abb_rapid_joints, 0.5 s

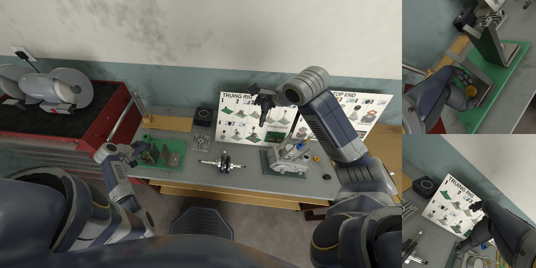R joints 45 66 -62 109 44 -98 43, 509 -186 328, 0 0 -100, 100 0 0, 96, tips 15 -12 123, 23 106 124, 6 106 125, -10 39 69, -21 39 64. L joints 59 4 -18 92 36 -81 -68, 397 343 40, 0 -1 -100, -90 44 0, 40, tips 15 -19 125, 23 -74 126, 6 -74 125, -10 -40 66, -21 -40 59. Torso joints 660. Base. Camera 105 8 730, 56 6 -82, 11 -99 0
T_ROB_R: MoveAbsJ [44.6,65.8,-61.6,109.0,44.0,-97.5,42.7], vmax, fine, tool0;
T_ROB_R: g_MoveTo 96.0;
T_ROB_R: Set_thumb [15.1,-12.3,123.0];
T_ROB_R: Set_index [23.2,105.5,124.3];
T_ROB_R: Set_middle [5.9,106.3,125.3];
T_ROB_R: Set_ring [-9.8,39.4,69.4];
T_ROB_R: Set_little [-21.1,38.5,63.6];
T_ROB_L: MoveAbsJ [59.1,3.7,-18.1,91.8,35.6,-80.7,-68.1], vmax, fine, tool0;
T_ROB_L: g_MoveTo 40.0;
T_ROB_L: Set_thumb [15.2,-19.1,124.6];
T_ROB_L: Set_index [23.4,-74.3,125.6];
T_ROB_L: Set_middle [5.8,-74.0,125.3];
T_ROB_L: Set_ring [-9.8,-40.1,65.9];
T_ROB_L: Set_little [-21.2,-39.7,59.0];
Set_torso [659.7];
Set_base [0.0,0.0,0.0];

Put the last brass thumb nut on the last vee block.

T_ROB_R: MoveAbsJ [50.2,64.1,-60.7,106.3,43.3,-95.3,38.0], vmax, fine, tool0;
T_ROB_R: g_MoveTo 77.5;
T_ROB_R: Set_thumb [15.1,-0.3,124.0];
T_ROB_R: Set_index [24.2,89.6,125.8];
T_ROB_R: Set_middle [5.9,94.3,125.3];
T_ROB_R: Set_ring [-10.0,40.6,65.9];
T_ROB_R: Set_little [-21.2,39.3,59.9];
T_ROB_L: MoveAbsJ [58.7,4.4,-17.8,97.0,35.4,-84.5,-63.9], vmax, fine, tool0;
T_ROB_L: g_MoveTo 44.0;
T_ROB_L: Set_thumb [15.2,-16.1,124.6];
T_ROB_L: Set_index [23.4,-77.3,125.6];
T_ROB_L: Set_middle [6.8,-78.0,125.3];
T_ROB_L: Set_ring [-9.9,-40.0,65.7];
T_ROB_L: Set_little [-21.3,-38.6,60.0];
Set_base [0.1,0.0,0.0];
